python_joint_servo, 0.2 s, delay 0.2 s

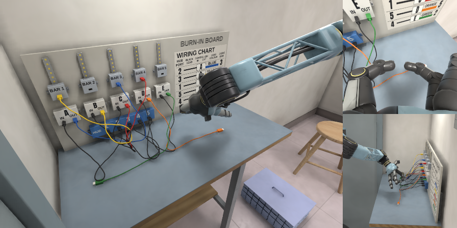R joints 39 105 61 117 14 -84 18, 722 125 143, 73 -14 -67, -19 -98 0, 21, tips 0 -23 158, 30 124 157, 0 20 160, -30 124 157. Torso joints 772. Camera 146 392 505, 83 -22 -51, -27 -96 -3
arm.servo_j([0.675, 1.834, 1.068, 2.044, 0.250, -1.463, 0.309])
arm.gripper.move(0.021)
arm.move_thumb(0.000, -0.023, 0.158)
arm.move_index(0.030, 0.124, 0.157)
arm.move_middle(0.000, 0.020, 0.160)
arm.move_ring(-0.030, 0.124, 0.157)
torso.move(0.772)

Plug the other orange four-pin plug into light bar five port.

arm.servo_j([0.499, 1.879, 1.110, 1.832, 0.460, -1.776, 0.614])
arm.move_thumb(0.000, -0.024, 0.158)
arm.move_index(0.030, 0.124, 0.158)
arm.move_middle(0.000, 0.021, 0.160)
